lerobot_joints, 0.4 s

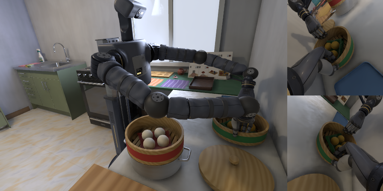R joints 68 12 -70 50 96 -67 -62, 627 -9 61, 0 0 -100, 2 100 0, 1, tips 16 40 122, 22 56 124, 5 56 124, -12 59 121, -27 62 109. L joints 78 32 -95 46 128 -70 -88, 632 223 62, 0 0 -100, 2 100 0, 1, tips 16 -40 122, 21 -56 124, 4 -57 124, -12 -59 122, -27 -64 109. Torso joints 676. Base. Camera 609 -677 521, -54 75 -39, 83 55 -8
{"right_j1.pos": 68.1, "right_j2.pos": 11.9, "right_j3.pos": -70.1, "right_j4.pos": 49.7, "right_j5.pos": 96.1, "right_j6.pos": -67.0, "right_j7.pos": -61.5, "right_grip.pos": 1, "right_thumb_x.pos": 15.9, "right_thumb_y.pos": 39.5, "right_thumb_z.pos": 122.5, "right_index_x.pos": 21.5, "right_index_y.pos": 55.6, "right_index_z.pos": 123.8, "right_middle_x.pos": 4.8, "right_middle_y.pos": 56.0, "right_middle_z.pos": 123.8, "right_ring_x.pos": -12.1, "right_ring_y.pos": 58.5, "right_ring_z.pos": 121.3, "right_little_x.pos": -27.2, "right_little_y.pos": 62.4, "right_little_z.pos": 109.3, "left_j1.pos": 78.3, "left_j2.pos": 31.9, "left_j3.pos": -94.7, "left_j4.pos": 46.3, "left_j5.pos": 128.4, "left_j6.pos": -70.3, "left_j7.pos": -88.3, "left_grip.pos": 1, "left_thumb_x.pos": 15.7, "left_thumb_y.pos": -40.4, "left_thumb_z.pos": 122.1, "left_index_x.pos": 21.1, "left_index_y.pos": -56.2, "left_index_z.pos": 123.9, "left_middle_x.pos": 4.5, "left_middle_y.pos": -57.2, "left_middle_z.pos": 124.2, "left_ring_x.pos": -12.2, "left_ring_y.pos": -59.1, "left_ring_z.pos": 121.7, "left_little_x.pos": -27.3, "left_little_y.pos": -63.6, "left_little_z.pos": 109.4, "t1.pos": 676.4, "forward.pos": 0.0, "left.pos": 0.0, "turn_left.pos": 0.0}

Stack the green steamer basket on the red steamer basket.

{"right_j1.pos": 70.5, "right_j2.pos": 14.2, "right_j3.pos": -71.1, "right_j4.pos": 54.7, "right_j5.pos": 97.2, "right_j6.pos": -67.8, "right_j7.pos": -57.3, "right_grip.pos": 0, "right_thumb_x.pos": 18.5, "right_thumb_y.pos": 63.4, "right_thumb_z.pos": 111.2, "right_index_x.pos": 20.5, "right_index_y.pos": 45.1, "right_index_z.pos": 119.6, "right_middle_x.pos": 4.9, "right_middle_y.pos": 52.1, "right_middle_z.pos": 122.2, "right_ring_x.pos": -12.5, "right_ring_y.pos": 55.9, "right_ring_z.pos": 120.5, "right_little_x.pos": -27.3, "right_little_y.pos": 60.0, "right_little_z.pos": 108.3, "left_j1.pos": 81.0, "left_j2.pos": 34.3, "left_j3.pos": -94.1, "left_j4.pos": 51.3, "left_j5.pos": 127.4, "left_j6.pos": -70.8, "left_j7.pos": -84.2, "left_grip.pos": 0, "left_thumb_x.pos": 18.7, "left_thumb_y.pos": -63.3, "left_thumb_z.pos": 110.9, "left_index_x.pos": 20.3, "left_index_y.pos": -44.4, "left_index_z.pos": 118.9, "left_middle_x.pos": 4.7, "left_middle_y.pos": -52.7, "left_middle_z.pos": 122.4, "left_ring_x.pos": -12.5, "left_ring_y.pos": -56.6, "left_ring_z.pos": 120.9, "left_little_x.pos": -27.4, "left_little_y.pos": -61.0, "left_little_z.pos": 108.5, "t1.pos": 677.5, "forward.pos": 0.0, "left.pos": 0.0, "turn_left.pos": 0.0}
